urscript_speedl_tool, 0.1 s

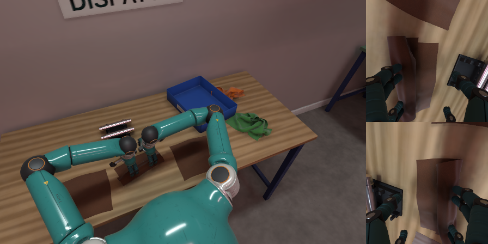R -175 922 661, -20 94 27, 57 34 -75, 101, tips 0 -59 145, 12 58 146, -12 58 147. L -257 919 602, -20 94 27, -57 -33 75, 100, tips 0 59 145, 12 -58 146, -12 -59 146. Base. Camera 977, 1 72 69, 100 -1 0

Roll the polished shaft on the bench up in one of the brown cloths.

speedl(in_tool([-0.001, -0.028, 0.002, 0.00, 0.00, 0.00]), a=5) # right
rq_move(52) # right
set_thumb([0.000, 0.000, 0.000]) # right
set_index([0.000, 0.000, 0.000]) # right
set_middle([0.000, 0.000, 0.000]) # right
speedl(in_tool([0.001, 0.020, -0.006, 0.00, 0.00, 0.00]), a=5) # left
rq_move(54) # left
set_thumb([0.000, 0.000, 0.000]) # left
set_index([0.000, 0.000, 0.000]) # left
set_middle([0.000, 0.000, 0.000]) # left
set_base([0.000, 0.000, 0.00])
